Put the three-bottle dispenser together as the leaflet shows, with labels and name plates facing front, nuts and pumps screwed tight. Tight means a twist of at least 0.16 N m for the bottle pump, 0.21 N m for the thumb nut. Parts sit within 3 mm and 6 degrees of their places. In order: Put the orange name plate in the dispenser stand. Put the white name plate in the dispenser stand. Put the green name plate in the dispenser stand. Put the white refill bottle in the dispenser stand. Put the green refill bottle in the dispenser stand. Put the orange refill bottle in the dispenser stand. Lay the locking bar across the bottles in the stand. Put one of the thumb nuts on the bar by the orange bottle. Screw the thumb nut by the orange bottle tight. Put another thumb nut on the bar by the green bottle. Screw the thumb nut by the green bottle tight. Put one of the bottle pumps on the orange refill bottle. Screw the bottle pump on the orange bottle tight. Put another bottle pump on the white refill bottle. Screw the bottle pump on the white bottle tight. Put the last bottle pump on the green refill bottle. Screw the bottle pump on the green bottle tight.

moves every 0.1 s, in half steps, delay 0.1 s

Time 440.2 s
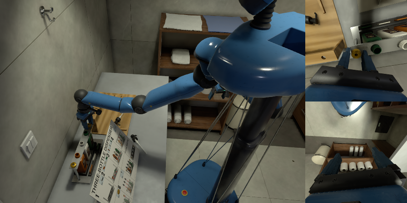C542 R617758548486597520403491477094e670711471 L410752472499600500464500407036e489692457

L500500500500392500500
L500500500500392500500
L500498500500392500500
L500500500500392500500
L500500500500392500500
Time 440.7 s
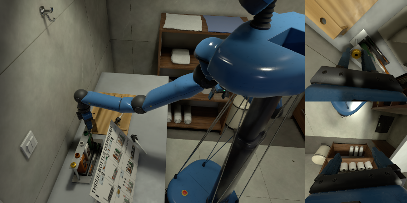C542 R617758548486597520403491477094e670711471 L410752472500600500562500422036e489691457

L500498500501392502500
L500498500501392502500
L502500499502392499500
L500500500502392499500
L500500500500392500500
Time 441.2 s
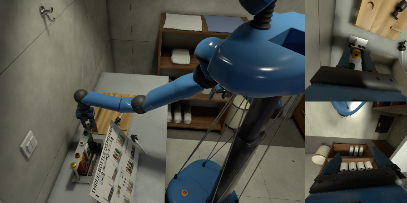C542 R617758548486597520403491477094e670711471 L410752472500600500599500514036e489691457

L500500500500392500500
L500498500501392502500
L500498500501398502500
L502500499500438500500
L500500500500480500500
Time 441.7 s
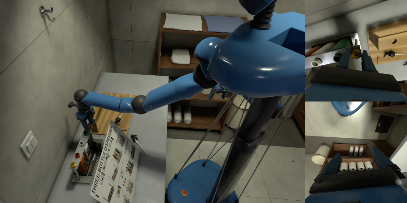C542 R617758548486597520403491477094e670711471 L410752472499600500544500590036e489692456

L500500500500496500500
L500500500500500500478
hold
hold
hold
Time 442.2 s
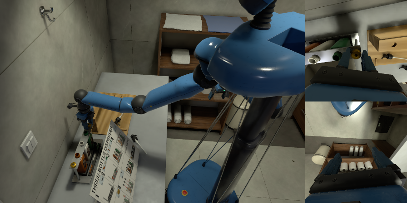C542 R617758548486597520403491477094e670711471 L410752472499600500541500591029e489691456

hold
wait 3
L500498500500546500500
L500498500500592500500
L500498500500606500500
L500498500498608501500
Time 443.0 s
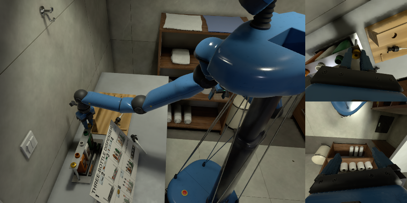C542 R617758548486597520403491477094e670711471 L410752472499600500569500572027e489692456

L500498500498610501500
L500498500498610501500
L500500500500608500500
L500500500500608500500
L499500498500608500500
